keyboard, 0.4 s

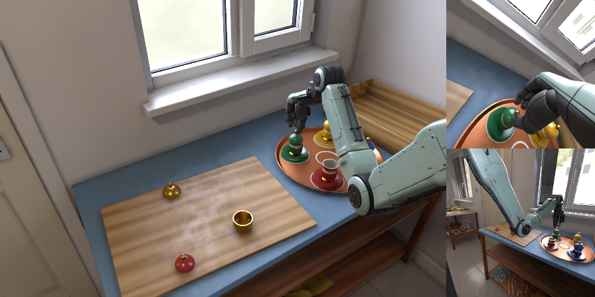R 230 642 973, 0 100 0, -26 0 96, 25, tips 20 33 149, 31 77 150, 8 77 150, -14 49 76. Base. Camera 1543, -3 60 80, 100 4 0

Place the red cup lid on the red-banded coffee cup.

> a52 r9 s66 q5 z4 thumb 0 2 0 ring 0 0 1
